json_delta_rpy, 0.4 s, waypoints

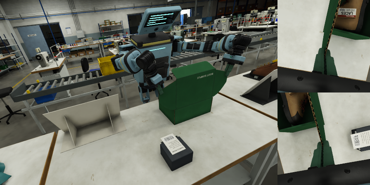R 619 -235 282, 0 35 -94, 100 0 0, 2. L 615 253 275, 1 -35 -94, -100 -1 0, 2. Base. Camera 1214 -535 636, -85 25 -46, 33 94 -12

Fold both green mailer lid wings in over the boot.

{"right": {"position": {"x": -38.1, "y": 8.5, "z": -0.1}, "rotation": {"roll": 0.2, "pitch": -0.3, "yaw": -21.2}, "grip": 0.04}, "left": {"position": {"x": -38.9, "y": -9.1, "z": -0.1}, "rotation": {"roll": 0.2, "pitch": 0.1, "yaw": 21.0}, "grip": 0.04}, "base": {"forward": 0.0, "left": -0.1, "turn_left": 0.0}}
